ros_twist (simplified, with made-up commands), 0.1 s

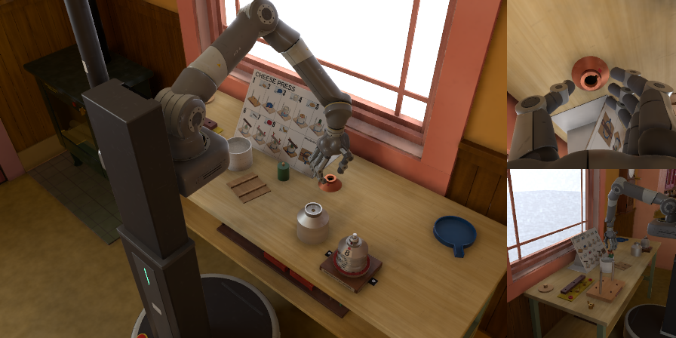R 566 -161 63, -3 2 -100, -89 46 4, 60, tips 0 -43 176, 30 41 178, 0 41 178, -30 40 178. Base. Camera -569 -915 1219, 54 55 -64, 68 -73 -5

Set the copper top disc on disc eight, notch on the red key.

twist: {linear: {x: 0.001, y: -0.008, z: -0.071}, angular: {x: 0.00, y: 0.00, z: 0.00}}
gripper: {position: 0.050}
thumb: {thumb_x: 0.000, thumb_y: 0.062, thumb_z: 0.000}
index: {index_x: 0.000, index_y: -0.057, index_z: 0.000}
middle: {middle_x: 0.000, middle_y: -0.061, middle_z: 0.000}
ring: {ring_x: 0.000, ring_y: -0.057, ring_z: 0.000}
cmd_vel: {linear: {x: 0.000, y: 0.000}, angular: {z: 0.00}}
